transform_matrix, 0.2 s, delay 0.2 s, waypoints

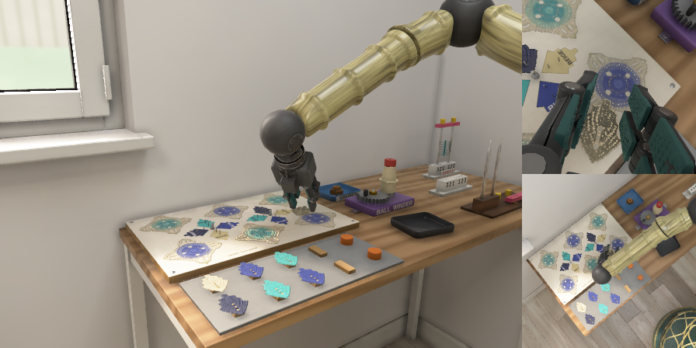R 764 -229 89, 9 -64 -77, -99 -14 0, 35. Base. Camera 388 571 390, 51 -82 -27, -85 -53 0
matrix: 0.104 -0.991 0.087 0.764 -0.759 -0.136 -0.637 -0.229 0.643 0.000 -0.766 0.089; gripper: 0.035
base: 0.000 0.000 0.000

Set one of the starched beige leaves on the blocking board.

matrix: -0.011 -1.000 -0.006 0.784 -0.761 0.012 -0.649 -0.247 0.649 -0.003 -0.761 0.087; gripper: 0.032
base: -0.001 0.000 0.000
